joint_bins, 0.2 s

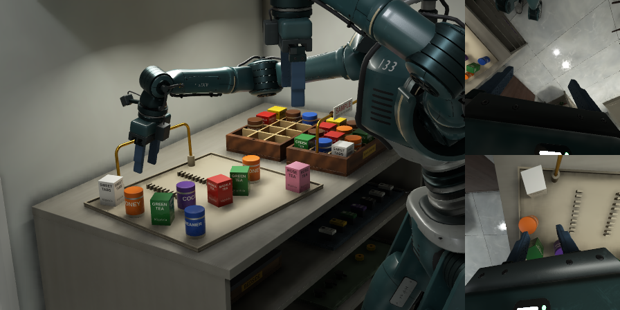R joints 72 31 -64 68 -122 93 60, 616 -253 126, 19 -11 -98, -49 -87 0, 53. L joints 148 56 -107 106 -50 111 -128, 334 269 437, 0 0 -100, 0 100 0, 110. Torso joints 433. Base. Camera 505 1489 776, -5 -94 -35, -100 7 -3

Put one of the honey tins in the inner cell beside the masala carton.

130 111 124 108 123 120 126 123 128 128 128 128 128 128 128 255 128 128 128 128
